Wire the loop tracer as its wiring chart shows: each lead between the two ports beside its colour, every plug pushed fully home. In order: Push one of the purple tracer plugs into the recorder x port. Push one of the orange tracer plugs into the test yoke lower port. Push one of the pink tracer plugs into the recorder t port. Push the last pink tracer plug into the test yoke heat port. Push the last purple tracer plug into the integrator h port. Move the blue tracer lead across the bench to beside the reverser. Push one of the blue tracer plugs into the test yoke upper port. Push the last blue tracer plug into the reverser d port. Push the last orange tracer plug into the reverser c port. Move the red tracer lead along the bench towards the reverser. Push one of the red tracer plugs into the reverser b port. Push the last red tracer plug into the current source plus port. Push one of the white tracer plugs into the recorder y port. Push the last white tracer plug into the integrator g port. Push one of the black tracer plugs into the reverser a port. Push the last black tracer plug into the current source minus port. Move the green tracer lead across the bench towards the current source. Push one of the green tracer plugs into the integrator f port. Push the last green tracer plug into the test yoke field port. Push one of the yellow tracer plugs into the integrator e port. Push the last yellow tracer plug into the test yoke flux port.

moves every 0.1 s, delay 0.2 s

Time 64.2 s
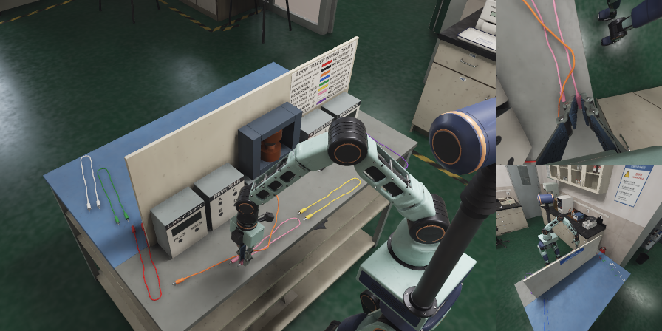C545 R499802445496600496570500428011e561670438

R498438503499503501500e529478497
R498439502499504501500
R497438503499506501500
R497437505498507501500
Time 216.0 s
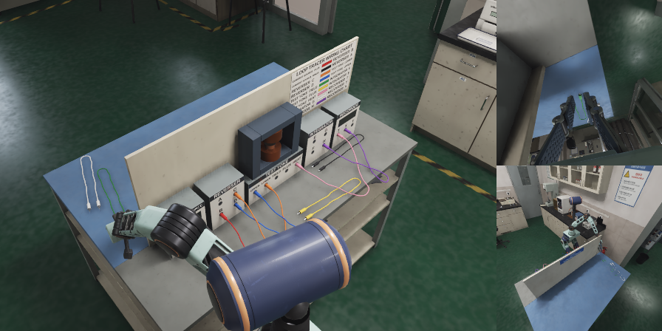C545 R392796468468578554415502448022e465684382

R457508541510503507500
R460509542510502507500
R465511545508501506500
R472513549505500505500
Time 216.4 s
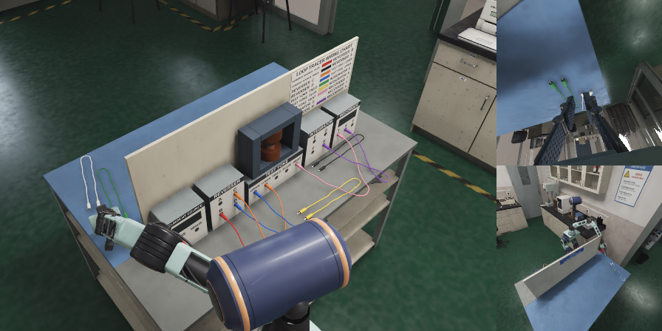C545 R373799484465567565413501451022e450702384

R480513546503500503500
R485511541502500502500
R490509533
R494507526
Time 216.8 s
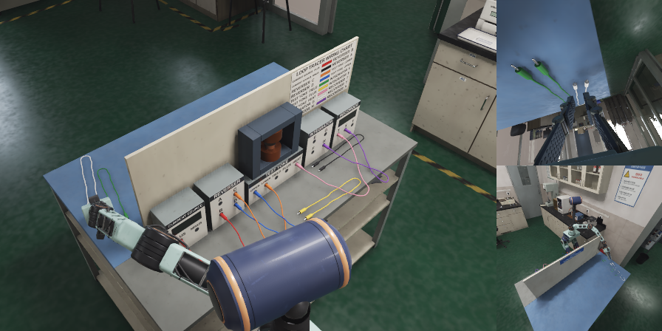C545 R360803503462561570412500452022e444722396

R498503516
R501501507
hold
hold
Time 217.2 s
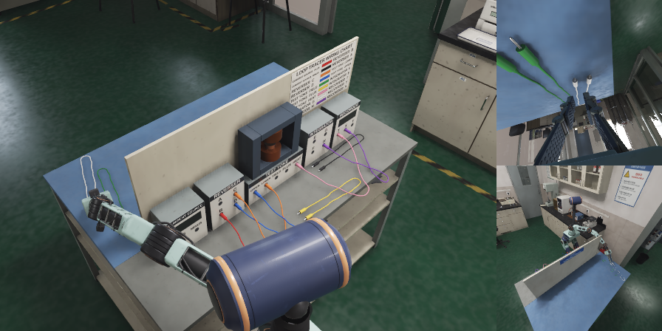C545 R358806512462560570412500452022e446734407

hold
hold
R499505503
R497511506
R498517506
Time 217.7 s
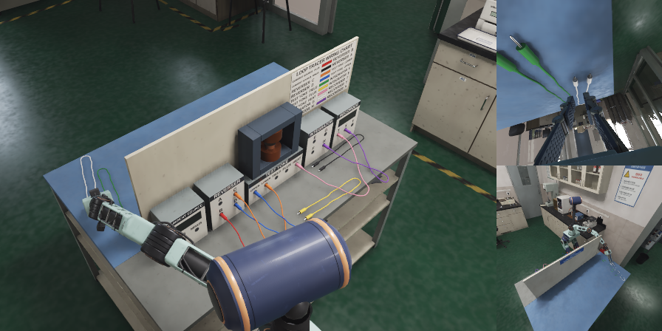C545 R358806512461560570413500452022e446734407

R499517503
R500514501
R500510500
R500505500
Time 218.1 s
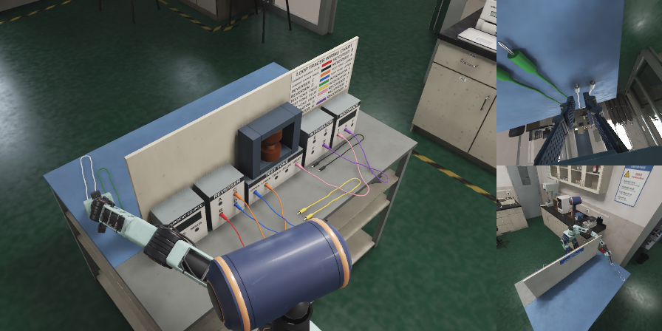C545 R357812514461560570412500452022e446741410

hold
R500500500
hold
hold
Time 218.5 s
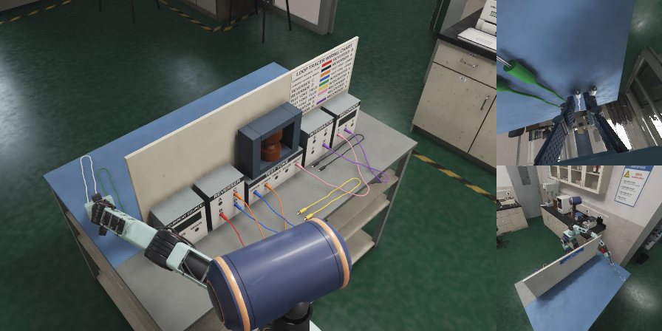C545 R357815514461560570412500452022e446743410

R500502500
R500504500
R500505500
R500504500
R500504500
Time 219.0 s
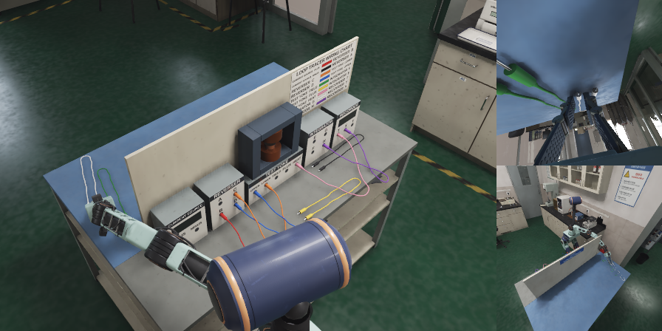C545 R357816514461560570412500452022e446744410

R500506500
R500500500
hold
hold
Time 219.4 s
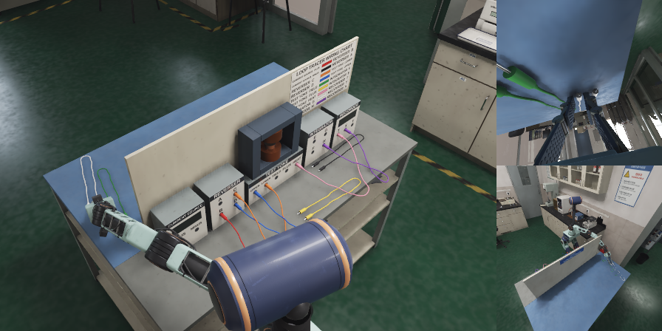C545 R357816514461560570412500452022e446745410

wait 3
R500501500
hold
hold
R500501500500500500478
hold
hold
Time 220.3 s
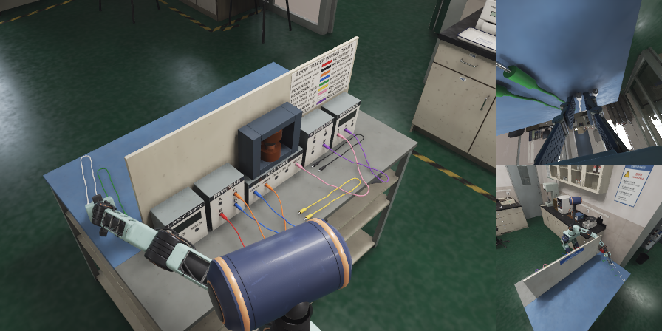C545 R357816514461560570412500452022e446744410

R499501500
hold
hold
R501496498
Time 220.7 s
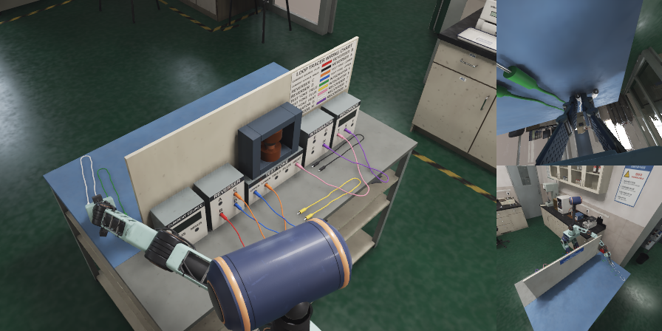C545 R357816514461560570412500452011e446744410

R503486494500501500500
R508479484500503500500
R515481471498507499500
R520486462498510498500
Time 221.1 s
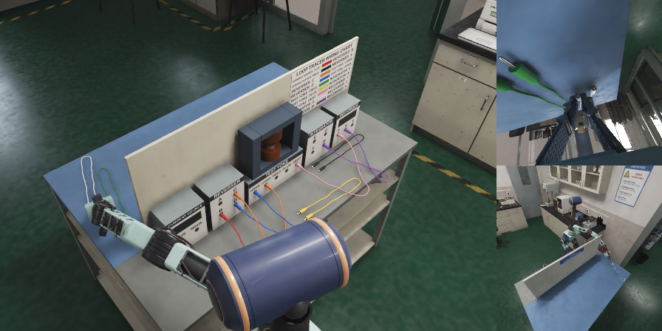C545 R358812512462560570412500452011e445741408

R524490457497513497500
R527494455497515498500
R527496455496515498500
R528497455496514498500
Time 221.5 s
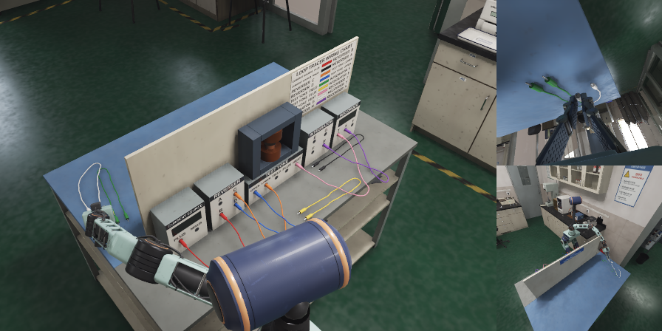C545 R367807495473563573406499466011e441725390

R529498454495513498500
R530498454495513498500
R530499456495513498500
R531499456496513499500
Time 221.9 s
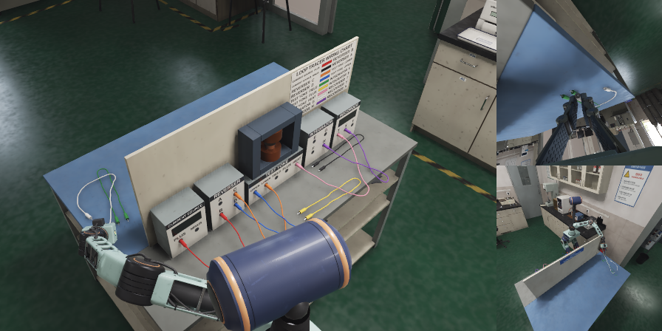C545 R379805475488568573401499484011e441716371

R531500456496513499500
R532500457496513499500
R533500457496514499500
R534500458495514499500
